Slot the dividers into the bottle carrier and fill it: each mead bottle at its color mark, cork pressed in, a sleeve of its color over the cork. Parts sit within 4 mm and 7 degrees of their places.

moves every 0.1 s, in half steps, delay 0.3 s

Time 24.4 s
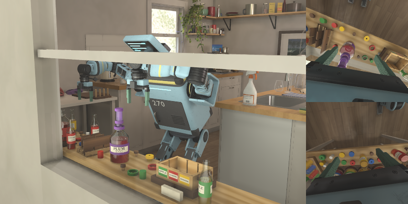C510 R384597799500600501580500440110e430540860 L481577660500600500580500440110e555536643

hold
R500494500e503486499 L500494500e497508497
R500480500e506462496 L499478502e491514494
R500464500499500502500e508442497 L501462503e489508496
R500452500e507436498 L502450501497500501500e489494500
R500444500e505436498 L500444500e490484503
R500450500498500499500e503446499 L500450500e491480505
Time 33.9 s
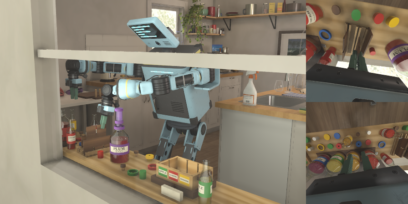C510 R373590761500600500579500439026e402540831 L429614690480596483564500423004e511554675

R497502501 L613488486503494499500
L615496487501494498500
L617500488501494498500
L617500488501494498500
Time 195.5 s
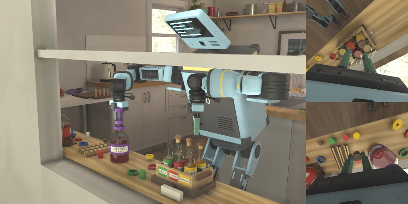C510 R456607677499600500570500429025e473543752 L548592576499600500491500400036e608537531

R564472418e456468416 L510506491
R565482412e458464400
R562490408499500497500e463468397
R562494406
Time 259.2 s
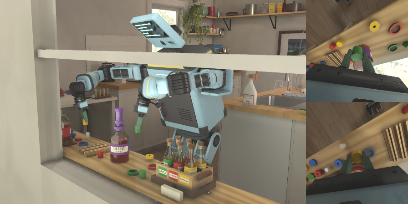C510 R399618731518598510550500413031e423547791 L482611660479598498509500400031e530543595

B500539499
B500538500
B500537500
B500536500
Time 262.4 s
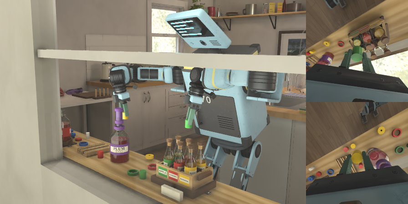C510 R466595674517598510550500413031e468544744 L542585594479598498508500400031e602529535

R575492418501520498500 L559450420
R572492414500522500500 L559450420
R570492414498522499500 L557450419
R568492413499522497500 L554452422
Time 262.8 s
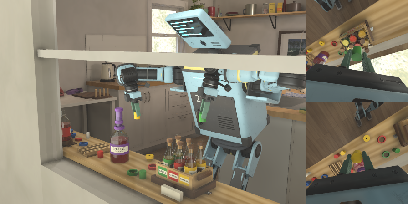C510 R482592658518598509544500410031e461543728 L555575577479598499508500400031e627526531

R568492413501522498500e496492395 L551456430e571500517
R567494412500522500500e503488394 L541466445
R567494412500522500500 L529476460
R567494412500524500500 L515488478
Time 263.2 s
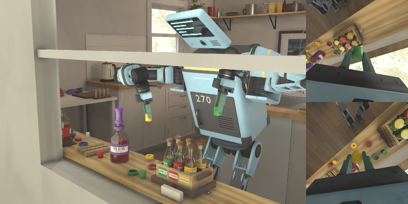C510 R499590637520598506527500404031e457543700 L568563558478598499508501400031e652528534

R565492412498522499500
R565492412498522499500 L500500500
R565492412498520499500
R565492412e545488408
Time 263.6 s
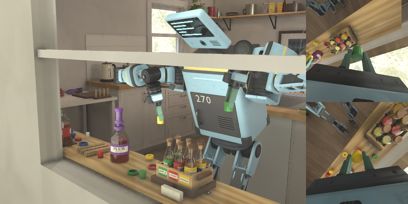C510 R513588618520598503511501401031e461542677 L574558551479598499508500400031e656528535

R564494413500504500500e553488409
R564494413e560492412
R563498415e564496420
R560506418e565500429
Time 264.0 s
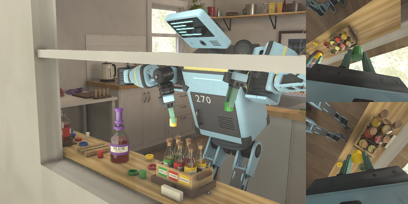C510 R525587601520598500500500400031e468541662 L574558551479598498508500400031e656528535

R552516428e560506440
R538526446e547514458
R524530466e529516475
R510520485e513510490
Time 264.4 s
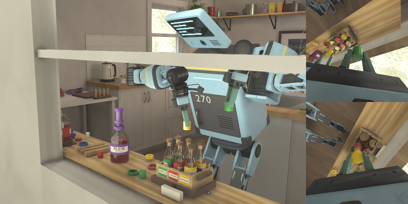C510 R540587581520598500499500400031e485540640 L574558551479598498508500400031e656528535

Re503504497
hold
hold
hold
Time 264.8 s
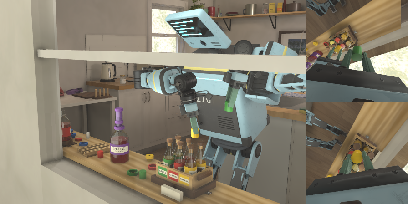C510 R544592574520598500499500400031e489542637 L574558551479598498508500400031e656528535

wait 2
R511508500
R522518498
R529522498501500498500
R526522499
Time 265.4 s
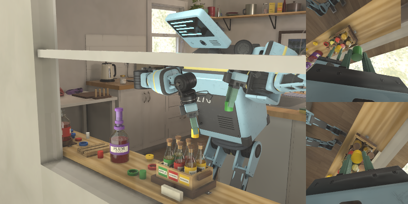C510 R544592574520598500499500400031e489542637 L574558551479598498508500400031e656528535

R515526500
R504530500
R500532500
R500532500
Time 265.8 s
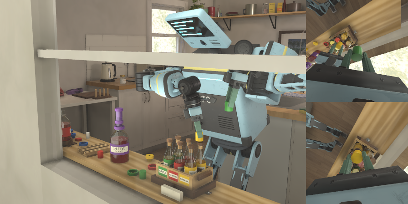C510 R550597574521598500499500400031e492545635 L574558551479598498508500400031e656528535

R500530500
R500526500
R498514499
hold
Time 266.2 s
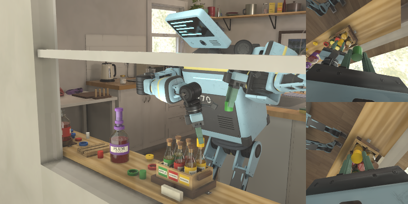C510 R550603574521598500500500400031e492549635 L574558551479598498508500400031e656528535

R500504500
hold
hold
R500500500
hold
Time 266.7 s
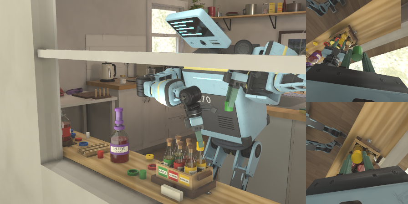C510 R550606574521598500499500400031e492550635 L574558551479598498508500400031e656528535

hold
hold
R500500500500500500517
R500502500
R500504500
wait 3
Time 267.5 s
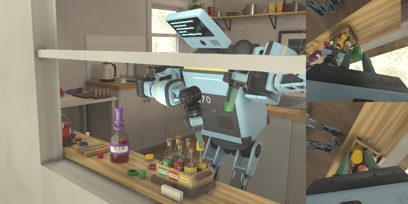C510 R550606574521598500499500400048e492550635 L574558551479598498508500400031e656528535

R499486502
R498458506
R491432518499500502500
R478424539499502502500
R466434564501504503500 L491504507
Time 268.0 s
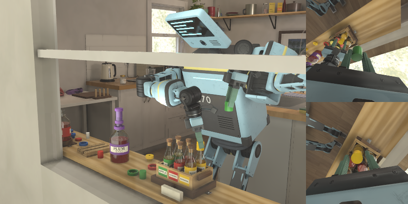C510 R550605574521598500500500400048e492550635 L574558551479598498508500400031e656528535

R455460583500504504500e436470559 L470516527
R450482594500504504500e432480570 L447530548
R447498597500506504500e433492577 L432538564
R444506598502506505500e438500581 L425542570
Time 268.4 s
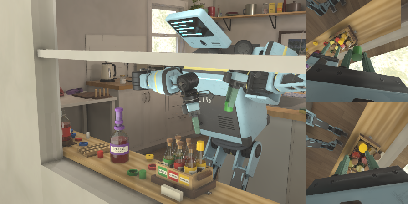C510 R546591582519598499498500400048e485543640 L573558552478598498508500400031e656528535

R443512596502506505500e445502586 L423542571
R442518593502506505500e450506590 L423544571500500500500
R441526591500506504500e454510596 L423542571
R439532590502506505500 L425544571
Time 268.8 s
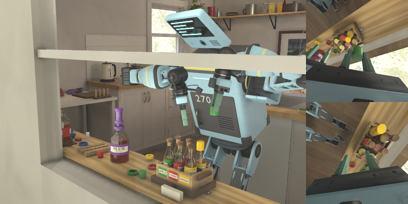C510 R535589603516599498494499400048e471540656 L560566564479598498508500400031e639526532

R438534587502504505500 L425542571
R437534585500504504500 L428546568e392508529
R432536585500506504500 L434554560e407512530
R431534583502506505500 L447554548
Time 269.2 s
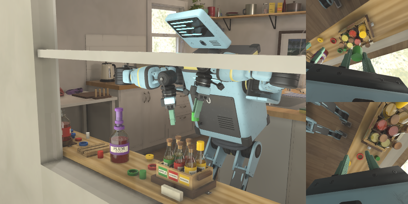C510 R521595625512599498489499401048e459543683 L541576581480598498509500400031e608527533

R430536580502506505500 L465550534
R429534577502506505500 L479536520
R425534576502506505500 L493518508
R421534574502506505500
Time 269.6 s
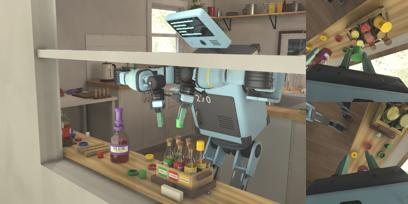C510 R507602643509600498485499401048e457546710 L528588593480598498509500400031e592530539

R421534574502506505500 L501500498
R420534572502506505500
R419534569502504505500
R417536569502504507500
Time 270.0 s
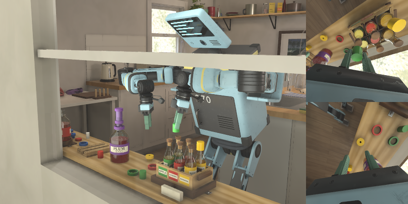C510 R493609657506600499481500402048e462547729 L527591595479598498509500400031e590532540

R421542566500506506500
R427552560500506504500
R441566546501504503500
R459572533501502503500
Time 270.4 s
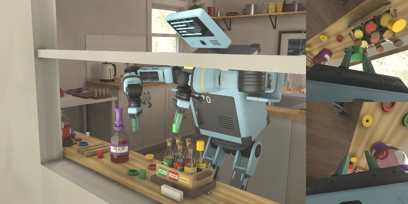C510 R476616672503600500478500403048e470546748 L527591594479598498509500400031e590532540

R476562518
R491542507
R497520501
hold
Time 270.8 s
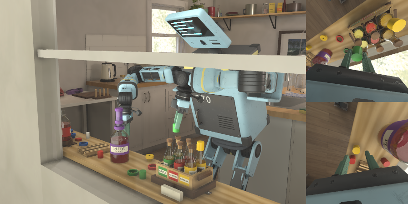C510 R463631683501600500475500403048e474547753 L527591594479598498509500400031e590532540

R500500500
hold
hold
hold
hold
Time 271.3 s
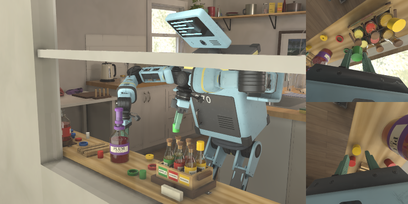C510 R462635684500600500475500403048e474548753 L527591594479598498509500400031e590532540

R503520499 L510518502
R504542500500502500500 L518534503
R504554501 L514538501
R500550500e486510480 L506534500
R500532500 L500532500
L500532500
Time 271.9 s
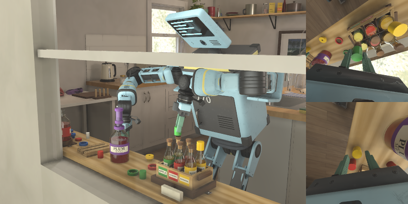C510 R463641684500600500474500403048e473549751 L529596595479598498509500400031e591534539

L500528500
L500526500
L500516500
L500506500
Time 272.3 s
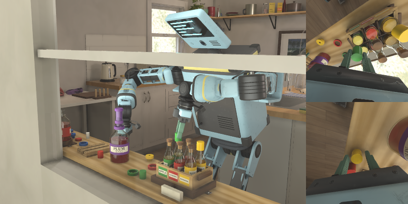C510 R463646684500600500474500403048e471551748 L529603595479598498509500400031e591538539

hold
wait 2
R500500500500500500481 L500502500500500500517
hold
hold
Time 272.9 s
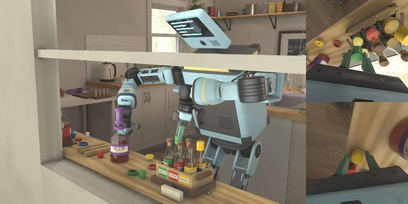C510 R463646684500600500474500404048e471551748 L529605595479598498509500400031e591540539

hold
R506484500 L501482498
R519458501 L504450495500498500500
R538436491 L518428481500490500500
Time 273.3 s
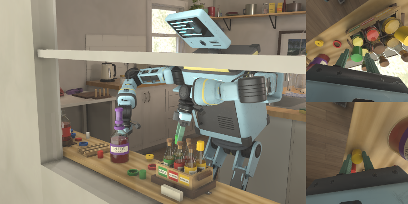C510 R463646684500600500474500404031e471551748 L529605595479598498509500400048e591541539

R554426476 L538426463499478502500e552452482
R560428457 L553444446499470502500e574458475
R564438441 L562468436499466504500
R564450430 L565490433499464504500
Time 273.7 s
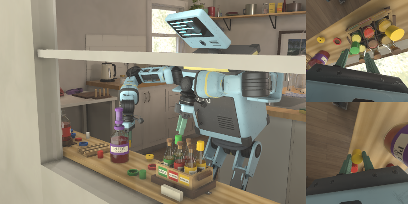C510 R470634682500600499474500404031e473548752 L533593591479598496517500401048e597533536

R560454423 L566498431499462504500
R557456419 L566502429499462502500
R559458416e457504395 L568506430499462502500
R555458414e463498387 L567520432497462503500
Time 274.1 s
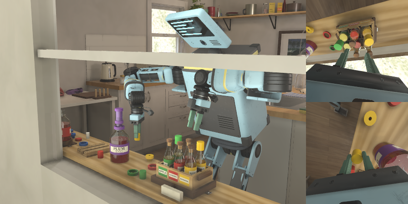C510 R483622668500600500474500404031e466549740 L547588577478597489542500409048e616531531

R551458413e471494383 L567536432497462503500
R550458412 L564554435497464501500
R550456412 L559570442497468501500
R548458411 L555582447497470501500
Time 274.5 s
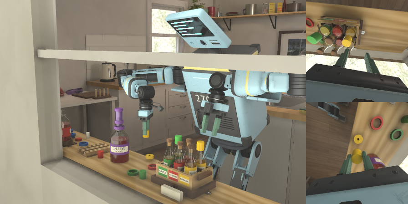C510 R495613650500600500474500404031e458549717 L561593562479596482566500425048e637535530

R547458413499500497500 L553584448497472501500
R545458412e514478394 L551582451497474501500e552526516
R543458412e521472397 L548580454497476503500
R543458412 L541568460497478501500
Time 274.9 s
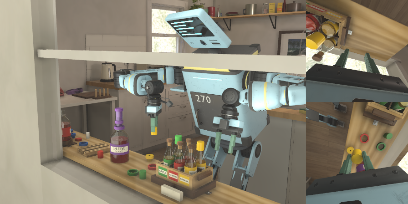C510 R505604631500600500474500404031e458547691 L573609550483596476581500442048e652544533

R543458412 L531552469497482501500
R544462410 L518532481499490502500
R544466410 L509514493500496500500
R545470408
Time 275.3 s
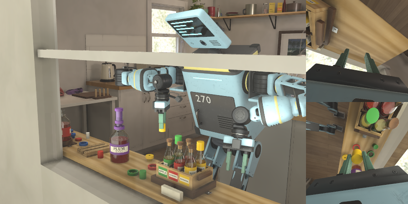C510 R513596614500600500474500404031e462543675 L581623542486595473589500455048e659547535

R544478405
R544484404500498500500e565486422
R544490404e570486426
R543498407498500499500e572494432
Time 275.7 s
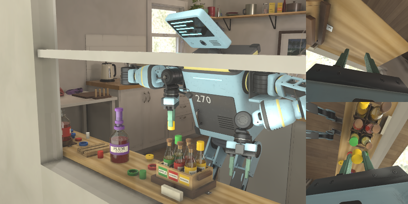C510 R522589594500600500474500404031e472539655 L583626540487595472591500458048e660548536

R540510415e570504442
R532518429
R522528450
R511526472
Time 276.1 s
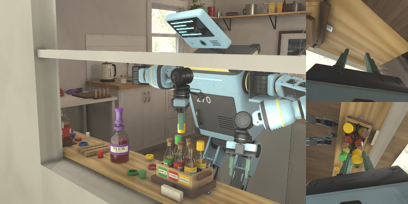C510 R532588571500600500474500403031e491537636 L583625540487595472591500458048e660548536

hold
R499504497500500500500
hold
hold
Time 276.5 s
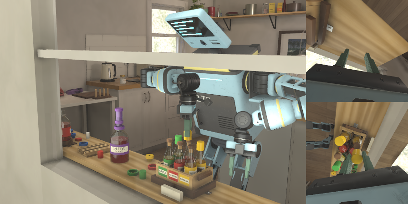C510 R535592564500600500474500403031e497540631 L583625540487595472591500458048e660548536

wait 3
R507508498
R515516495
R517522494
R514522492
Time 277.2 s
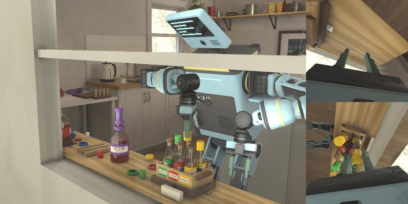C510 R535592564500600500474500403031e498540631 L583625540487595472591500458048e660548536

R508524497
R503528499
R500532500
R500532500
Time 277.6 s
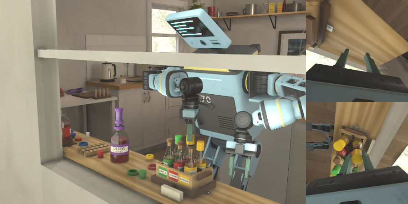C510 R538597563500600500474500403031e500543629 L583625540487595472591500458048e660548536

R500530500
R500526500
R500514500
hold
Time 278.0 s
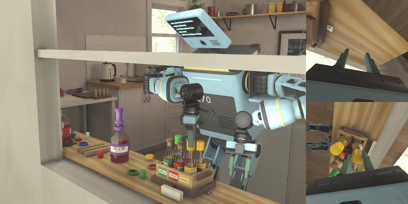C510 R538603563500600500474500403031e501547629 L583625540487595472591500458048e660548536

hold
hold
R500502500
hold
hold
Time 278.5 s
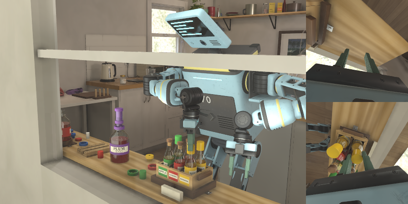C510 R538606563500600500474500403031e501548629 L583625540487595472591500458048e660548536

R500502500500500500517
hold
hold
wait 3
R497482501
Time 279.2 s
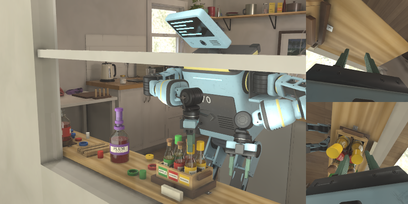C510 R538606563500600500474500403048e501548629 L583625540487595472591500458048e660548536

R492454503e490470503
R470442510500498500500e476462512
R437450523e452470530
R414468537500496500500e432482547
R406488547500496500500e424494556
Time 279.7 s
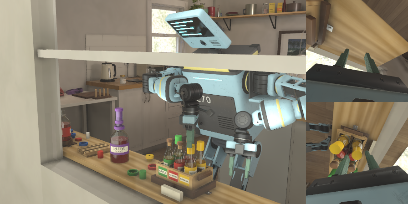C510 R537600563500600500474500403048e500545630 L583625540487595472591500458048e660548536

R416498560500494500500e422500566
R428504575500494500500e424504573
R444516583500496500500e431510576
R459540587502496501500e443520574
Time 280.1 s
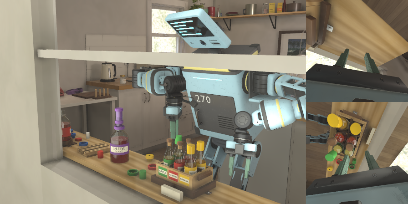C510 R520594572500600500477500403048e487541638 L583626540487595472591500458048e660548536

R472556582502496501500e454528568
R482558574e463528561
R489554562
R491540546500498500500
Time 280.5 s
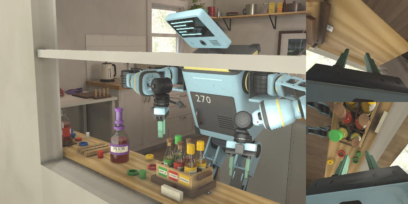C510 R508601592500600499481499402048e470545658 L583625540487595472591500458048e660548536

R495526528
R497512512
R499502502
hold
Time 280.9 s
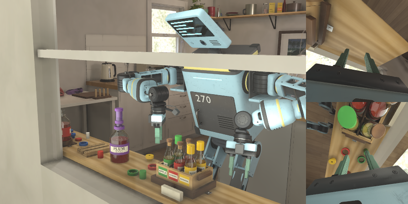C510 R507611603500600500482500402048e465549667 L583625540487595472591500458048e660548536

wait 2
R500500500 B500498500
B500491500
B501483501
B501476501
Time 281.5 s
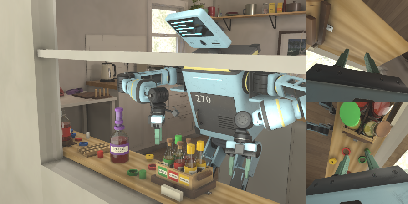C510 R506611603500600500482500402048e465550667 L583625540487595472591500458048e660548536

B501474501
B501478500
B501486500
hold
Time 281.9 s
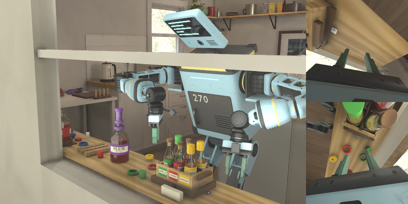C510 R502611607500600500482500402048e461550671 L579625544487595472591500458048e656548540

hold
hold
hold
hold
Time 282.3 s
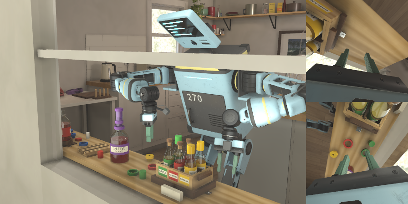C510 R497611612500600500482500402048e456550676 L574625549487595472591500458048e651548545

hold
hold
R493504529 L481474499500496500500
R487510561500498500500 L460446499500490500500
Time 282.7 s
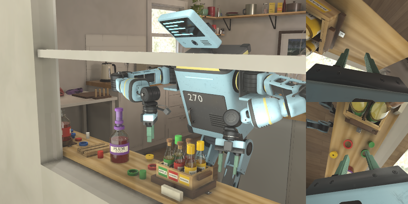C510 R497611611500600500482500402048e456550675 L574625549487595472591500458048e651548544

R479516586 L442428501498486499500
R475518596500498500500 L433422502497484501500
R474516599500498500500e477500598 L425424501497482501500
R471516600500496500500e483498603 L418432500497480501500
